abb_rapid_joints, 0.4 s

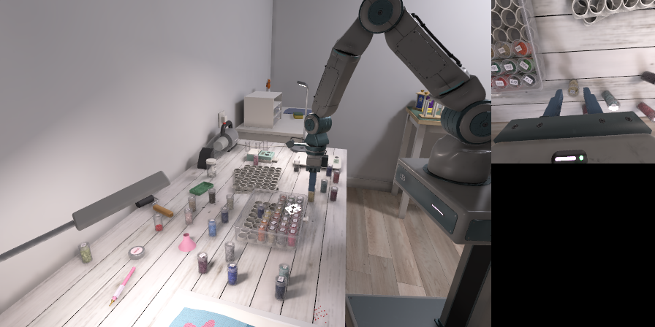R joints 6 40 -18 124 35 20 -39, 439 -141 817, 0 1 -100, -23 -97 0, 40. Torso joints 542. Base. Camera 630 804 1276, 4 -93 -37, -100 -5 0
MoveAbsJ [5.5,40.3,-17.6,124.4,35.0,20.3,-39.2], vmax, fine, tool0;
g_MoveTo 40.0;
Set_torso [541.7];
Set_base [0.0,0.0,0.0];

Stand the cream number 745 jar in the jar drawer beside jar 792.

MoveAbsJ [6.3,41.1,-16.7,124.2,35.4,19.5,-39.7], vmax, fine, tool0;
